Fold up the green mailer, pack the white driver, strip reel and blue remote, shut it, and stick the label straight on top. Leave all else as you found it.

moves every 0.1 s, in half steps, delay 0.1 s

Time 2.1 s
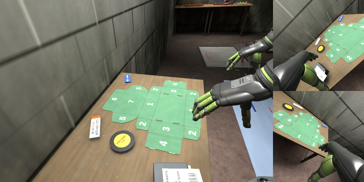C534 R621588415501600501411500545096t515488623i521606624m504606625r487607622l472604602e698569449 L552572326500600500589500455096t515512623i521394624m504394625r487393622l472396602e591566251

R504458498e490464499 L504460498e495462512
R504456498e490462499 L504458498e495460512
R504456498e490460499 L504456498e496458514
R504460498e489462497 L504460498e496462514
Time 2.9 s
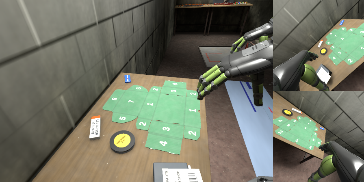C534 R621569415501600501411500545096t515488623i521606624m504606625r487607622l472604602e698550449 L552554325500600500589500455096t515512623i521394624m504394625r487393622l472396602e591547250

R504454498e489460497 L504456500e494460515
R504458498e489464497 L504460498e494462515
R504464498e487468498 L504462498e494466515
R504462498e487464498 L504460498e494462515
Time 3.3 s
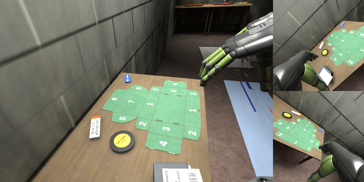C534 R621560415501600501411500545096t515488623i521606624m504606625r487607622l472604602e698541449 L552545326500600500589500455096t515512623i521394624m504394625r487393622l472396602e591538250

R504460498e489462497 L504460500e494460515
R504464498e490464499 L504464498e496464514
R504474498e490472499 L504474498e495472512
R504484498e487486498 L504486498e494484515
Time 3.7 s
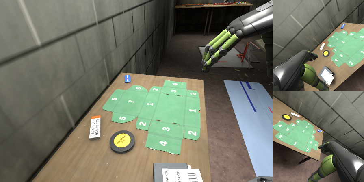C534 R621551415501600501411500545096t515488623i521606624m504606625r487607622l472604602e698532450 L552536326500600500589500455096t515512623i521394624m504394625r487393622l472396602e591529250

hold
hold
hold
hold
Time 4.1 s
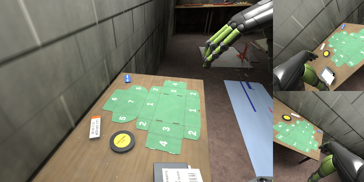C534 R621550415501600501411501545096t515488623i521606624m504606625r487607622l472604602e699530450 L552535325500600500589500455096t515512623i521394624m504394625r487393622l472396602e591527249

hold
B501499501
B507495503
B517490507
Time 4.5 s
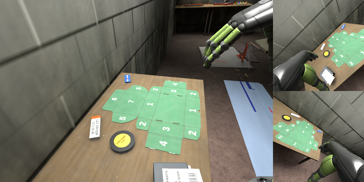C534 R621549415501600501411500545096t515488623i521606624m504606625r487607622l472604602e698529450 L552534325500600500590500455096t515512623i521394624m504394625r487393622l472396602e591527250

B526484510
B534479514
B542474517
B547471519
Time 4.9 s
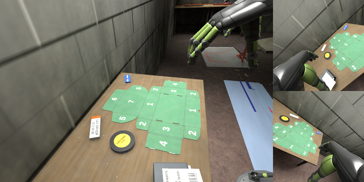C534 R609549425501600501409500542096t515488623i521606624m504606625r487607622l472604602e688530460 L544534333500600500591500459096t515512623i521394624m504394625r487393622l472396602e586527257

B549470520
B550470520
B549470520
B546472519
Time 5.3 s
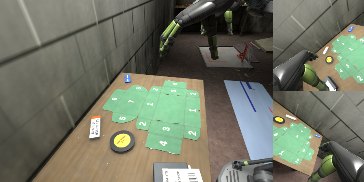C534 R589550441501600501407501536096t515488623i521606624m504606625r487607622l472604602e666529480 L529534345500600500593500464096t515512623i521394624m504394625r487393622l472396602e577527271

B541475517
B534479514
B525484510
B517489507
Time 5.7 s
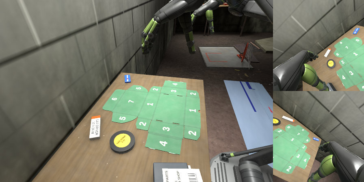C534 R574549452500600501405500531096t515488623i521606624m504606625r487607622l472604602e645530496 L519534353499600500595501469096t515512623i521394624m504394625r487393622l472396602e568527284

B508495503
R500496488
hold
hold
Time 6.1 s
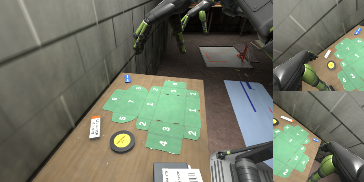C534 R569550454501600501405501531096t515488623i521606624m504606625r487607622l472604602e639530500 L515535355500600500595500470096t515512623i521394624m504394625r487393622l472396602e565527287

hold
hold
hold
hold
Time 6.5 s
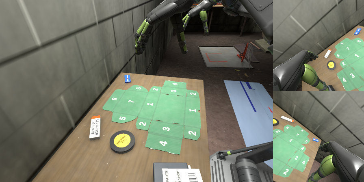C534 R570550454501600501405501531096t515488623i521606624m504606625r487607622l472604602e639530500 L515535355500600500595500470096t515512623i521394624m504394625r487393622l472396602e565527288

hold
hold
L504498498
Li499500500m500504500
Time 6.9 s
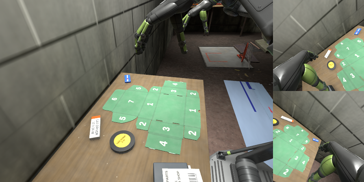C534 R570550454501600501405500531096t515488623i521606624m504606625r487607622l472604602e639530500 L516535355500600500595500470096t515512623i521394624m504394625r487393622l472396602e565527288

R500500500 Li498500500m500524497r500516501l500505502
Li496500500m501551480r500543492l502529507
Li495500500m502556456r502563465l506558492
Lm502536456r503550448l507559464
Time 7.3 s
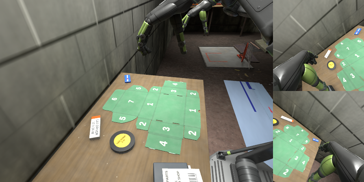C534 R569550454501600501405501531096t515488623i521606624m504606625r487607622l472604602e639530500 L515535355500600500595500470084t515512623i518395624m505432615r487423619l473413608e565527288

Lm501513472r503524456l505535455
Lm501503491r501504478l501508466
Lm500501495l500500485
Lr500499496l500500494
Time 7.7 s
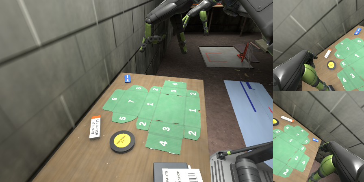C534 R570550454501600501405500531096t515488623i521606624m504606625r487607622l472604602e639530500 L516535355500600500595500470071t515512623i515396624m506456578r490460570l478461564e565527288

Ri499500500m500496500
Ri497500500m500476497r500484501l500495502 Lr500500498
Ri496500500m501449480r500456492l502471507 Lr500500499
Ri495500500m502444456r502437465l506442492
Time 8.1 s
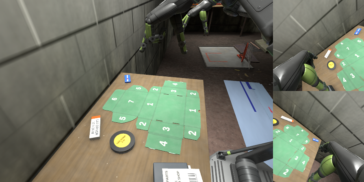C534 R570550454501600501405500531096t515488623i519606624m504592624r487598623l472601604e639530500 L516535355500600500595500470071t515512623i515396624m506456575r490460567l478461560e565527288

Rm502464456r503451448l507441464
Rm501486472r503477456l505465455
Rl501491468
Rm500499495r500500495l500500488
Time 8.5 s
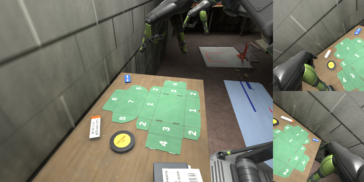C534 R570550454501600501405500531072t515488623i515605624m506544579r490540572l479538569e639530500 L516535355500600500595500470071t515512623i515396624m506456575r490460566l478461560e565527288

Rr500500496l501500494
hold
Rt500502501i500496501 Lt500498501i500502501
R491524505499496498500t500512502i500483499 L499528503499504498500t500488501i500512501
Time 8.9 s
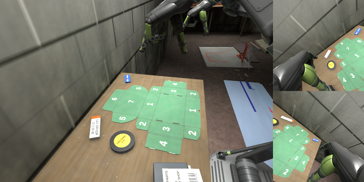C534 R570550454501600501405500531072t515488623i515605624m506544575r490540567l479539561e639530500 L516535355500600500595500470071t515512623i515396624m506456575r490460566l478461560e565527288

R476558511500490496500i500483498l500500499 L495572507498510496500
R467580515500488496500t500513501i500486493 L490598510497512495500t500487501i500512497
R465584515500488496500i501487484 L490602510497512495500i500510489
R466582514498488496500i501489486 L491598509498512496500t500496498i501512483
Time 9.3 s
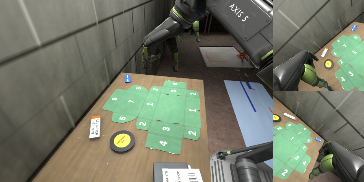C534 R564563457504600501403504524048t515502627i515585620m506544575r490540566l479539560e640536500 L514551357503600498593497463050t515498625i515411624m506456575r490460566l478461560e565534286

R470580512498488496500t500501497i500496492 L493596508498512496500t500494493i501510485
R471580514500488496500t500505493i500498497 L493598508497512495500t500490486i500503492e504538498
R466582514500488496500t500510486 L491600509497512495500t500489484i500503498e503534501
R465582515498488496500t500511484 L490600510498512496500t501490488i500501499
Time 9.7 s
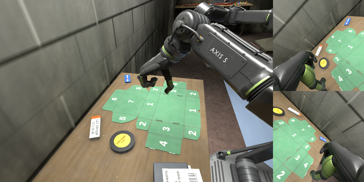C534 R557582460508600501401508515038t516507622i516577608m506544575r490540566l479539560e639544500 L512573359507600496589492455034t516489616i516422608m506456575r490460566l478461560e566543285

R466582514498488496500t500509489e485526490 L491598509498512496500t500494502i501510497m500500498r500500499l501500499
R468580513500488496500t500506503i501491498m500500498r500501498l500501499 L491596509498512496500t500501500i500501500m500500499r499500500l501500500
R468582513500488496500t500499501i500499500m500500499r499500500l500501500 L491600509497512495500t500496498i501505499r500500499l500500499
R468582513500488496500t500503497i500497499r500500499 L493600508497512495500t499503496i499496501r500500501l500500501
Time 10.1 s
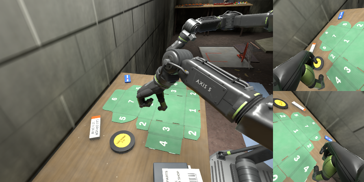C534 R549601463513599501401513505025t516518612i517572607m506544574r490540565l479539559e636550498 L509596361510599493584488447026t516483611i517428607m506456574r490460566l479461559e566552286

R466580514498488496500t500497495i499504501m500500501r500500501l500500501 L493598508498512496500t500500497m500500501
R469576515498488496500t500500496 L493594508498512496500t500502499
R473568513501490497500t500499499 L493582508498512496500t501499499i500499501
R480548509502492499500t501502499 L496558505499508498500r500500499e496518523
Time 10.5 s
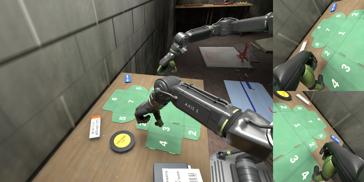C534 R542619467517599501402517495027t516517607i516574607m506544574r490540566l479539560e630557493 L507618363513599490578483439027t516483607i516425607m506456574r490460567l479461560e566561291

R490526503500496500500t500501499 L499532503500504500500
R498508501 L500510500
L502502499500500500500
L502498499
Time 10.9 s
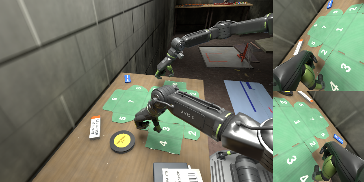C534 R540624468517598501402517493026t516518606i516575607m506544574r490540566l479539560e627561490 L507624364513599489576483437026t517482607i516425608m506456574r490460566l479461560e566563294

hold
hold
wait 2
R504494498 L504494498
hold
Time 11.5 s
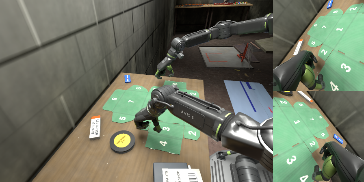C534 R540624468517599501402517493026t516518606i516575607m506544574r490540566l479539560e627561490 L507624364513598489576483437026t517482607i516425608m506456574r490460566l479461560e566563294

hold
hold
R499530503 L500526500
R498558505 L499552498
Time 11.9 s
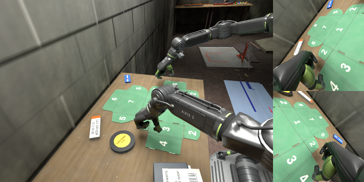C534 R540624468517599501402517493026t516518606i516575607m506544574r490540566l479539560e627561490 L507624364513599489576483437026t517482607i516425608m506456574r490460566l479461560e566563294

R501558506e491520487 L499552498
R499538503 L500534500
R501524502 L502524499
R504516498 L504516500
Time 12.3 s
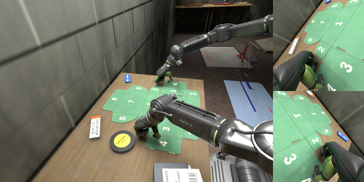C534 R539636469517598501402517493026t516518606i516575607m506544574r490540566l479539560e626565488 L506635364514598489576482437026t517482607i516425608m506456574r490460566l479461560e567568297

R504508498 L502508499
R502504499 L502504499
hold
hold
